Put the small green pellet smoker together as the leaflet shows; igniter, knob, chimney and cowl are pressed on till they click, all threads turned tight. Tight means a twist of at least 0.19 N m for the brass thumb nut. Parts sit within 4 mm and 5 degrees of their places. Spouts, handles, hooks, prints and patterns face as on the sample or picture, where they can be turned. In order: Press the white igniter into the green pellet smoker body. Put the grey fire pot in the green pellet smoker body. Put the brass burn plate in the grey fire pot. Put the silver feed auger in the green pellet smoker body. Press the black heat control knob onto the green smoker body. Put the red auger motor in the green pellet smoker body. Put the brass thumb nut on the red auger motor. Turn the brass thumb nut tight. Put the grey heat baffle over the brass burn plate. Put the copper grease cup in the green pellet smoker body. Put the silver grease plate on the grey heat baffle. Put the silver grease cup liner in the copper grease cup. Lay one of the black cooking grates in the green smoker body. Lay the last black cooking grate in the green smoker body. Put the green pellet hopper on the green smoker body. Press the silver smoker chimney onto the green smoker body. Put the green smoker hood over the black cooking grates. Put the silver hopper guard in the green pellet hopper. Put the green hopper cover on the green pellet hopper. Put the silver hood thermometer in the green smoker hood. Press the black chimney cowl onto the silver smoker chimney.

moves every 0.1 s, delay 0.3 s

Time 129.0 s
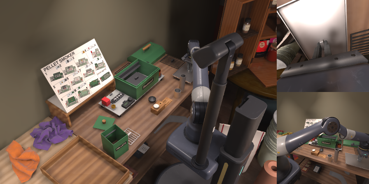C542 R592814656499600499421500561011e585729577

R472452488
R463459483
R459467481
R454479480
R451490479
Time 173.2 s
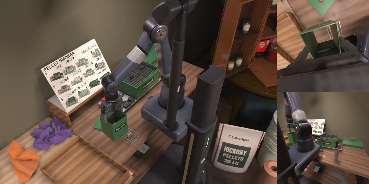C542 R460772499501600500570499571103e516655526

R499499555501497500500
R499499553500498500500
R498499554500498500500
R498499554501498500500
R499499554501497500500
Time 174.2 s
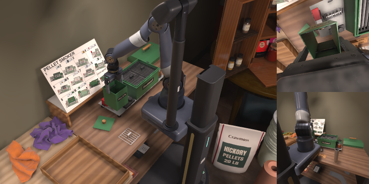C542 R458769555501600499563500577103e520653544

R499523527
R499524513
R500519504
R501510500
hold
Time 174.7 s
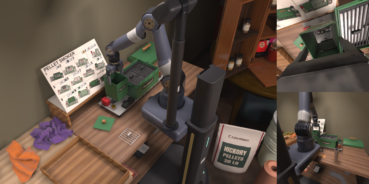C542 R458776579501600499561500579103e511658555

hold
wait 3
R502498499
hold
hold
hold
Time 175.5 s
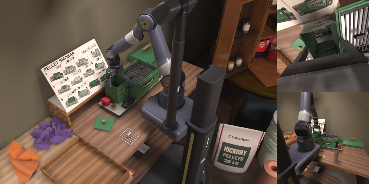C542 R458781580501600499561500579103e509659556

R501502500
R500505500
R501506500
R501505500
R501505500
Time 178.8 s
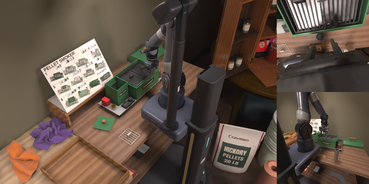C542 R520777594499600499549501587051e541650547

R555499514501496499500
R556501514500496498500
R553507513500497498500
R550514512500497499500
R539518510
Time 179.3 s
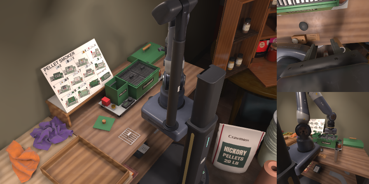C542 R550777601498600500542501591051e545651551

R525518507500498499500
R512511504
R504504501
hold
hold
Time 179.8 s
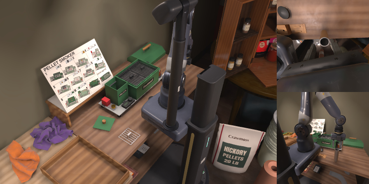C542 R569784605499600499539501592051e553654563

hold
hold
R499500501
hold
hold
hold
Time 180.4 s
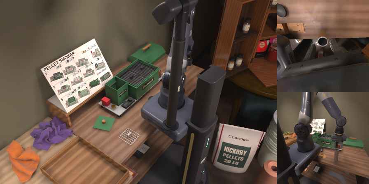C542 R570785606500600500538501592051e554654564

R499507500
R499515500
R499522500
R499525500
R500522500
R500514500
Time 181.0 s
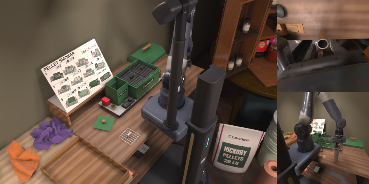C542 R570791606499600499538501592051e556656570

R500506499
hold
hold
R500500500500500500460
R500500500500500500460
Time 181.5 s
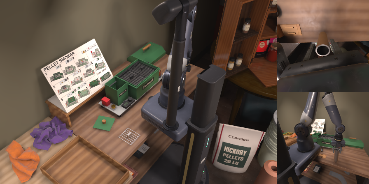C542 R570798605500600499538501592051e558660577

R500500500500500500460
R500500500500500500460
R500500500500500500490
R500500500500500500490
R500500500500500500490
hold
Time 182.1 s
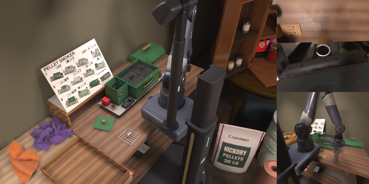C542 R570798606499600499538501592039e559660577

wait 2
R499494500
R497486501
R490474507500497500500
R483463514500493500500
R476460520500491500500
R472461523500490500500
R471463524500490500500
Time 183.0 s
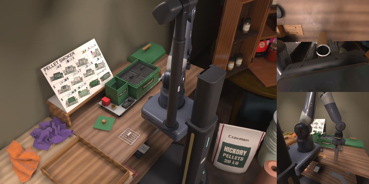C542 R567789608500600499535501594039e553655568

R471462524500489501500
R470464525500489501500
R469468526500489500500
R465477529500487500500
R462487532500486501500
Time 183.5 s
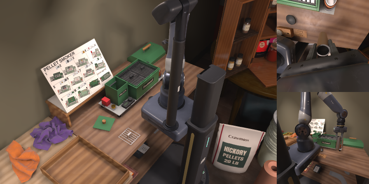C542 R552768621500600499516501599039e545652559

R461495533500486501500
R460499534501486501500
R459501534501485500500
R459503534500485500500
R461510532500486501500
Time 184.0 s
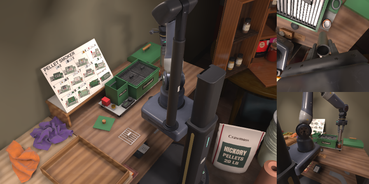C542 R532760638500600499491501600039e539655569

R465517529501487501500
R474518522501490500500
R483515515500494500500
R493508507500497501500
hold
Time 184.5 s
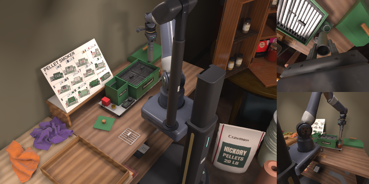C542 R511765655500600499465501594039e530664586

hold
hold
hold
hold
R501499498
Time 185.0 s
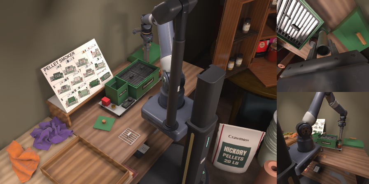C542 R508769658500600499462501592039e529666589

R502499498
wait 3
R500502499501500500500
R500505499
R500506500
R500506500
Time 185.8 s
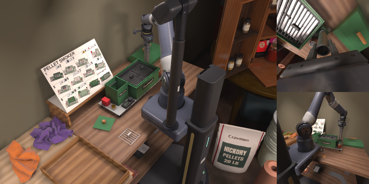C542 R509769658500600499462501592039e529666588

hold
hold
hold
R501505499
R501511499
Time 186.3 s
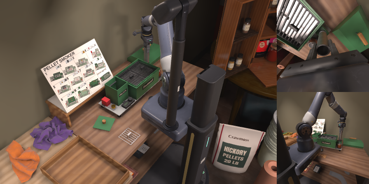C542 R508772658500600499462500592039e529667589

R500513500
R500512500
R500512499
R500515499
R500517499
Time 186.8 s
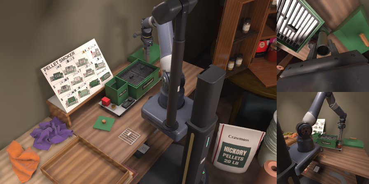C542 R508775658500600499462501592039e528668591

R500518499
R500515500
hold
hold
R500509499
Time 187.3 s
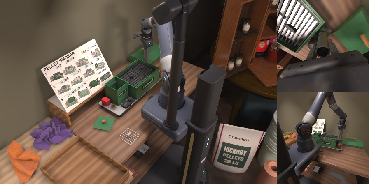C542 R508777658500600499461501592039e528669592

R500505499
R500501499
R500497499
R500496499
hold
hold
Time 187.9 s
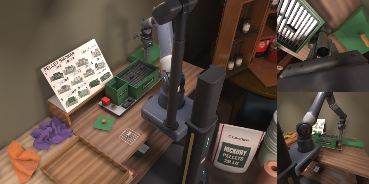C542 R508777658500600499461500592038e528668591

R500496499500501501510
R500496499500501501508
hold
R501500499500500500500
hold
hold
